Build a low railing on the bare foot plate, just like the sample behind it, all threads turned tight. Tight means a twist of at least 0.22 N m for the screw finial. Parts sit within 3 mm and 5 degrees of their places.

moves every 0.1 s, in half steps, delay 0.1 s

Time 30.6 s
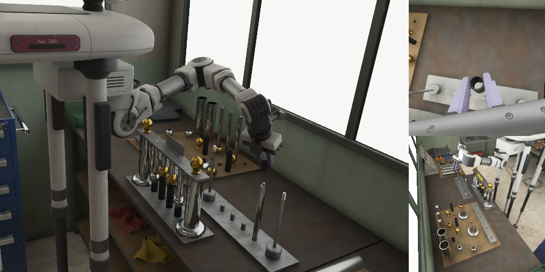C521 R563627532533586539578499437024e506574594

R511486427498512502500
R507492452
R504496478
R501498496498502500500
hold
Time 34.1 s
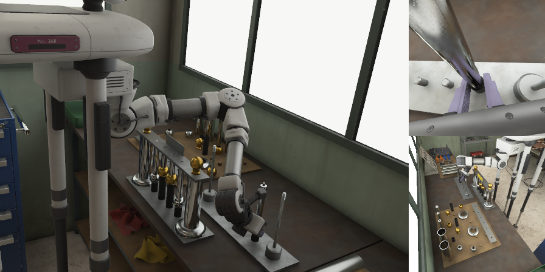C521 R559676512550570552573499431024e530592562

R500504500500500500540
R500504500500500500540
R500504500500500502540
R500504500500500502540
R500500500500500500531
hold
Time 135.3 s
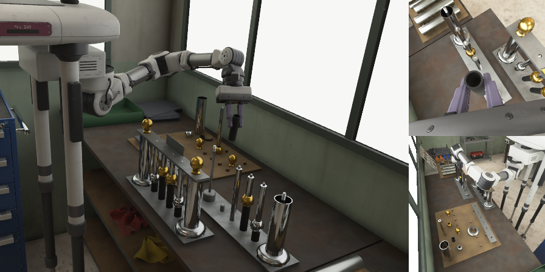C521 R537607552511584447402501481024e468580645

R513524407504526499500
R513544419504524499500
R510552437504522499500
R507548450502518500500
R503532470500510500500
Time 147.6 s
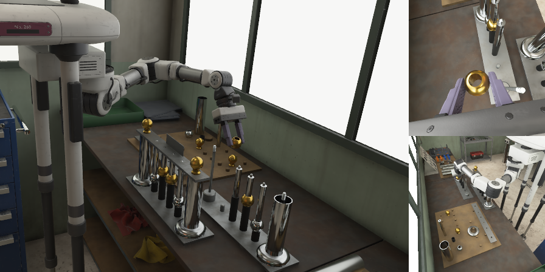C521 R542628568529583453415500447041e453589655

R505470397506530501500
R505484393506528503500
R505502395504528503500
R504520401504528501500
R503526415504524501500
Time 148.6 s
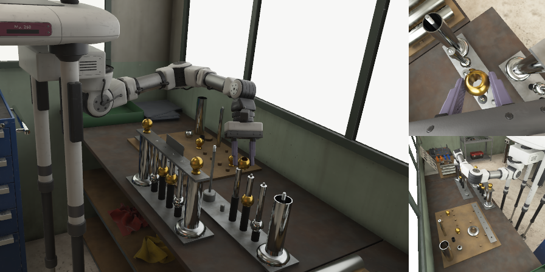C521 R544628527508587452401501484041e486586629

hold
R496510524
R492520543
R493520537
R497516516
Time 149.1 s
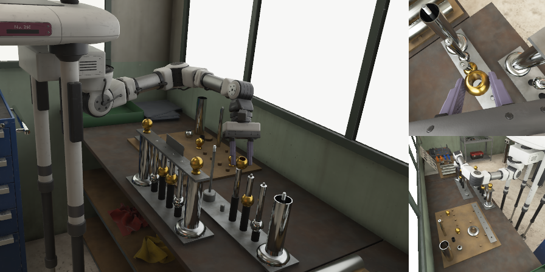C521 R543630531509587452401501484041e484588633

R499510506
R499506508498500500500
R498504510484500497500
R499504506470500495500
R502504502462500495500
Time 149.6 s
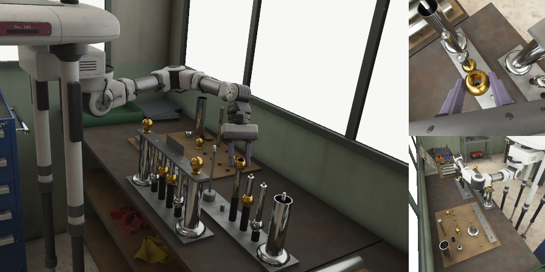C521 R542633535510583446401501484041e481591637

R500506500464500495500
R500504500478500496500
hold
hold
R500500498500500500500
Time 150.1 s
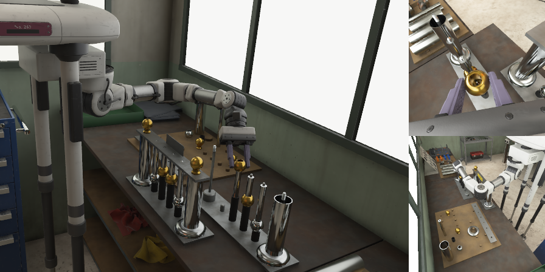C521 R542634535512571430401501484041e474606643

R500506500
R500540500
R500578500
R500592500
R500584500
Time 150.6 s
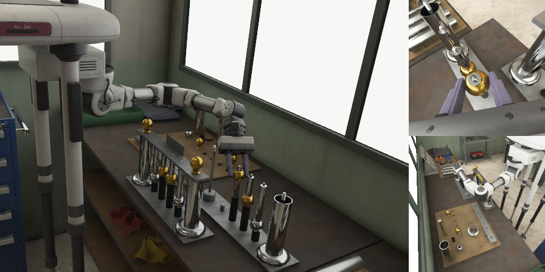C521 R542645535512571430401500484041e474611643

R500564500
R500546500
R500524500
hold
hold
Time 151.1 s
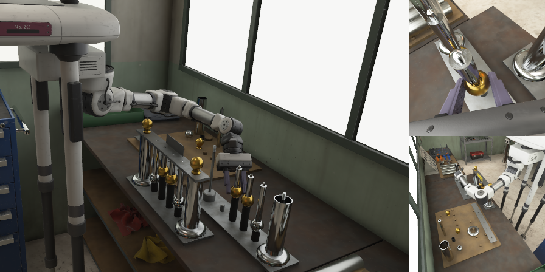C521 R542658535512570430401501484041e472618642

R500502500500500500510
hold
hold
hold
hold
hold
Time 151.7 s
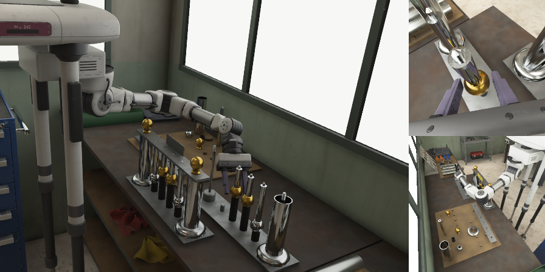C521 R542658535512570430401501484051e472619642

R500478500
R500442500
R500410500
R500394500
R501392508502494500500
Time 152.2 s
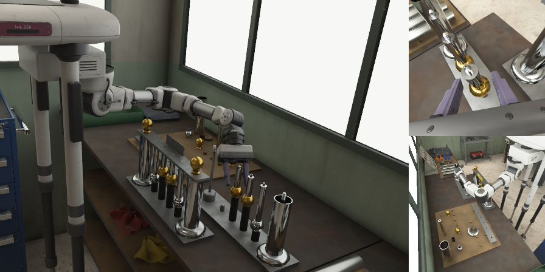C521 R542647535512570430401501484051e473613643

R502396525504484501500
R503416551508476501500
R501448584509470504500
R501476606509466504500
R501494616509464504500
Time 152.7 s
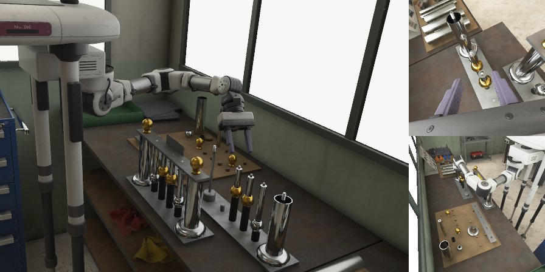C521 R543624545522574436405501468051e467596648

R499502616509466506500
R499504616509466506500
R499504616509466506500
R499504618509466508500
R499504618509466508500
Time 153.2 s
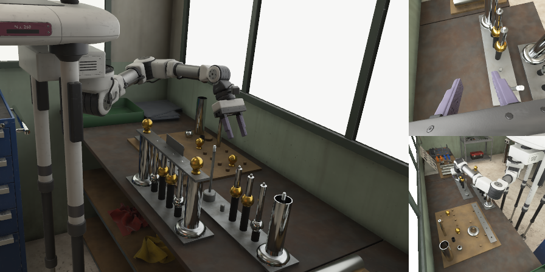C521 R542623576537580452420501440051e447589657

R497504617509464508500
R497504617509464508500
R497502617508466510500
R497502617506466509500
R497502617506466509500
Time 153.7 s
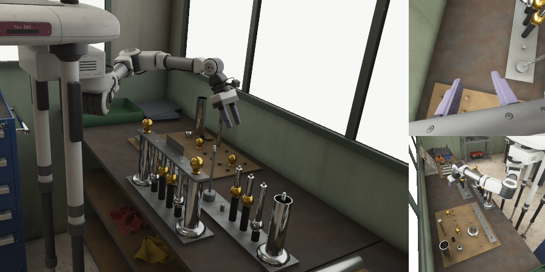C521 R542624608543586471443501418051e433583660

R495504617504464509500
R495504617504464511500
R495502617504466511500
R493502615504466511500
R493504615504466511500
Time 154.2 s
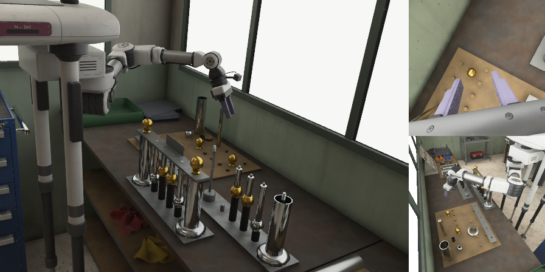C521 R541625639541590488472500404051e426579660

R493502615502466511500
R493504615502464511500
R493504615502464511500
R494508613500466510500
R492514610500466510500
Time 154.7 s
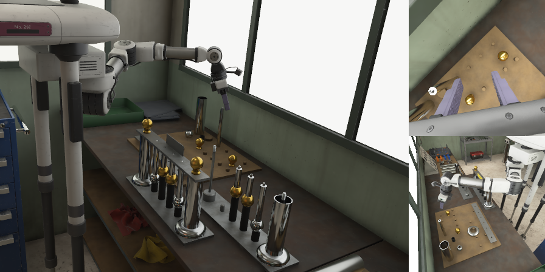C521 R539626670534594502504500400051e428576659

R494518599500470510500
R495518580501476508500
R497512552499484504500
R498504524
R499500506
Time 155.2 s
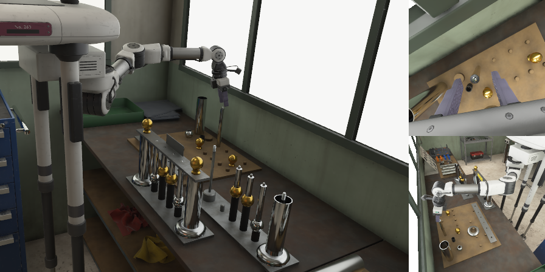C521 R537629693525596508528500404051e436578659

R500500500502500500500
hold
R502514498500500500493
R502538498
R502554498
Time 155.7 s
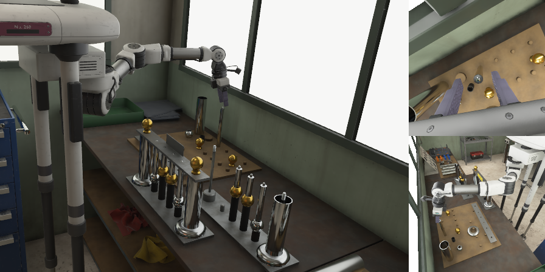C521 R537630694525596508529501404051e436579659

R502556500
R500546500
R500536500
R500522500
R500510500
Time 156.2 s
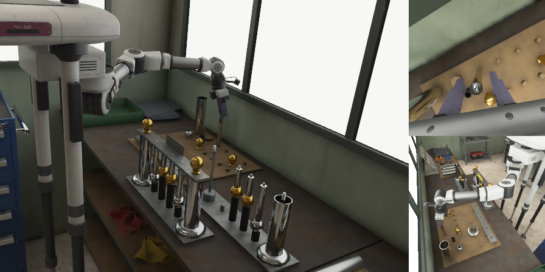C521 R537642694525596508529501404044e436585660

hold
hold
hold
R500500500500500500460
R500500500500500500460
R500500500500500500460
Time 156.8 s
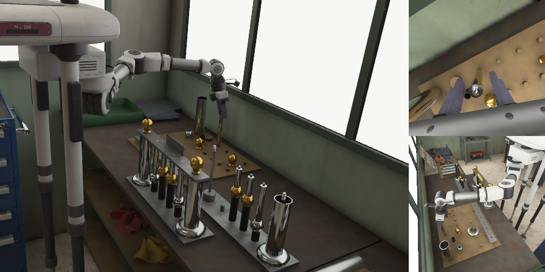C521 R537644694525596508529501404043e436585660

R500500500500500500464
hold
hold
R500488500
R500470500
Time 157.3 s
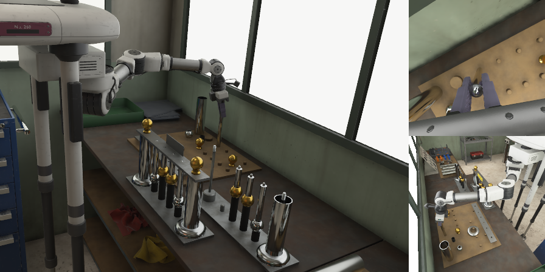C521 R537644694525596508529501404018e436585660

R501444492
R500422476500498500500
R501424451
R502448425500498500500
R501476407500498500500
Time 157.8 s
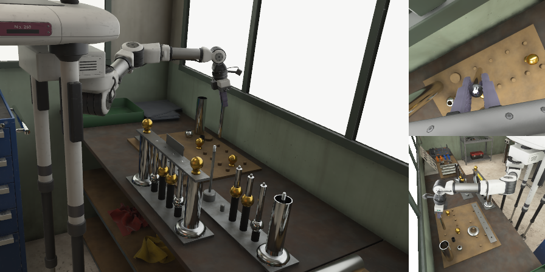C521 R537628687525596509530501405018e435577659

R501494396500498500500
R501502394500496502500
R501504394
R501504394498498500500e504506501
R501506394498498500500e508510501
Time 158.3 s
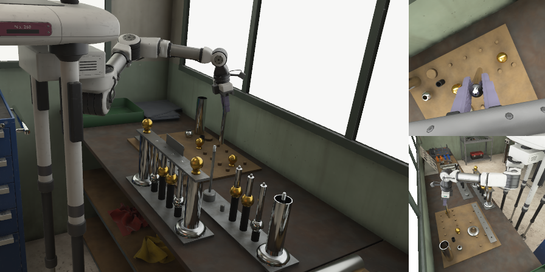C521 R538627659525596510532501405018e432570657

R501506394500498500500e515498497
R501502394500498500500e523502496
R501504394500498500500e529516499
R503506397500498500500e536508494
R503504397500496500500
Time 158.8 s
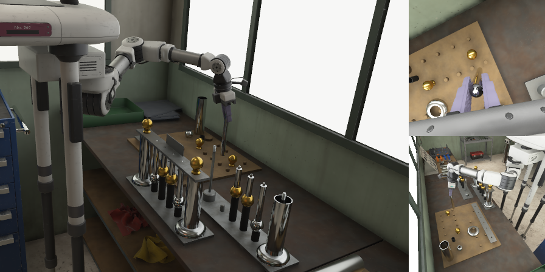C521 R538629631525596510534501406018e436572656

R501504394
R499504392498498500500e550504485
R501504394498498500500e557522486
R503504397e563514479
R501504394500498500500
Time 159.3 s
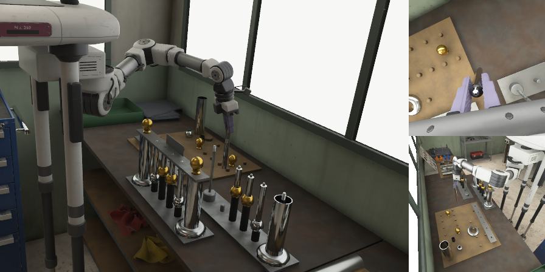C521 R538630603525596510537500407018e449572653

R501504394500496500500
R501504394
R501504396500498502500
R501504394500498500500e574512451
R501504396498498500500e574528451
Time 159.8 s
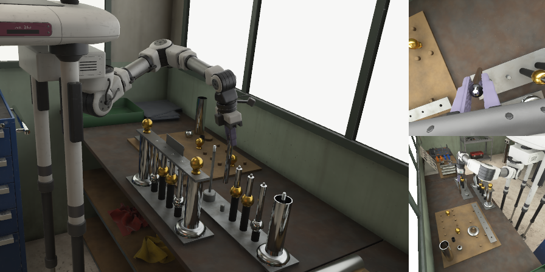C521 R539632575524596511539500408018e467570642

R502504403498498500500e567520447
R501504415e554504447
R500502431500498500500e544498451
R500500455
R500500480
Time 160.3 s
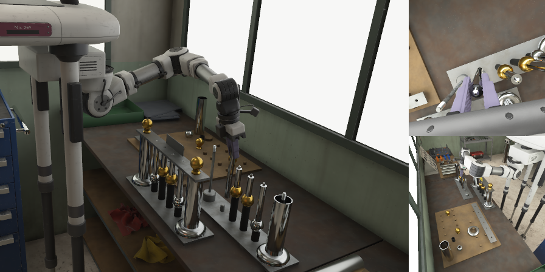C521 R539633552524596511541500409018e483573629

hold
hold
R491506496
R481512492
R483518493
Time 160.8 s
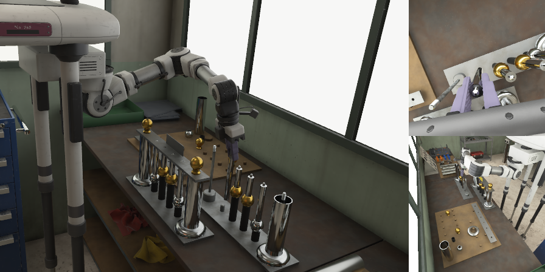C521 R537634550524596510541499409018e484573627

R489522496
R494524499
R498526500
R500528500
R500530500
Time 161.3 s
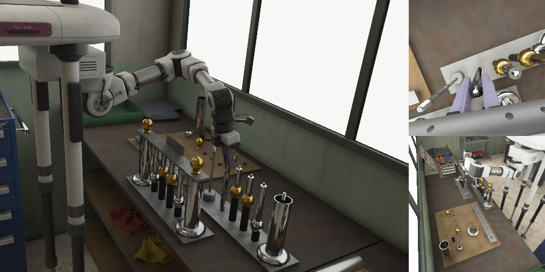C521 R535640549524596510541499409018e485575627

R500524500
R500516500
R500506500
hold
hold
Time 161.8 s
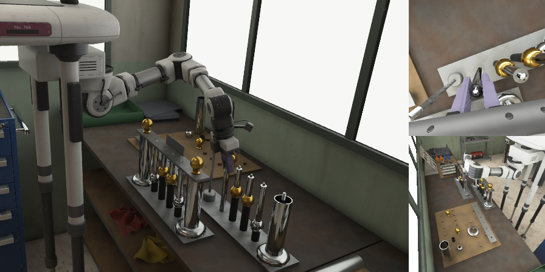C521 R535644549524596510541500409018e486577627

R500504500500500500526
hold
hold
hold
hold
hold
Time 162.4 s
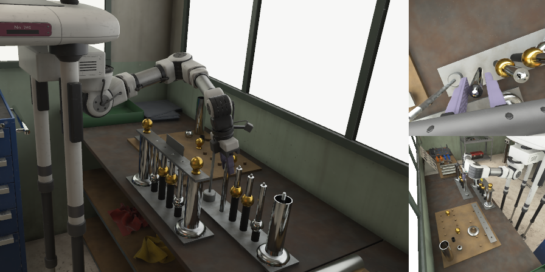C521 R535645549524596511541500409036e486578627

R500492502
R502458502
R501424504
R497408518503500496500
R495414540503502492500
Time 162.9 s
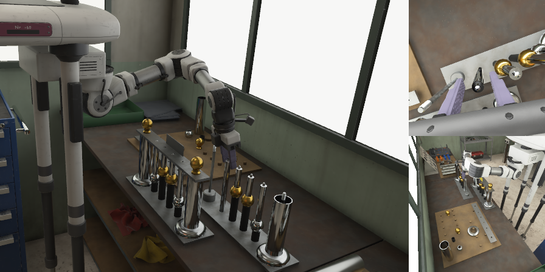C521 R536637550525596510541499409044e484574627

R493444570503502492500
R489476594503502492500
R489506604504502491500e426516572
R489526604504502491500
R489534602504502491500
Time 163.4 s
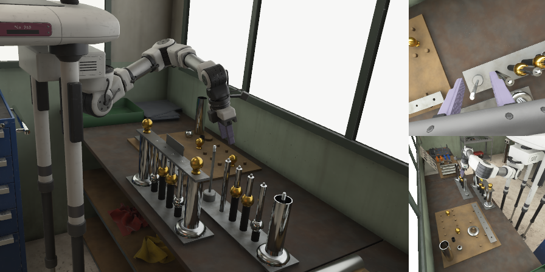C521 R533625569532594513539499408044e469569640

R487534601506502491500
R487532601506502491500
R487534601503502492500
R487534601503502492500
R489532602504502491500
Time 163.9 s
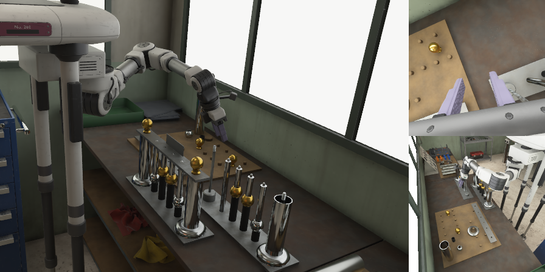C521 R530634596540590516537500407044e446577655

R489532602504502491500
R487532603504502491500
R487532603504502491500
R487534601504502491500
R489532602504502491500
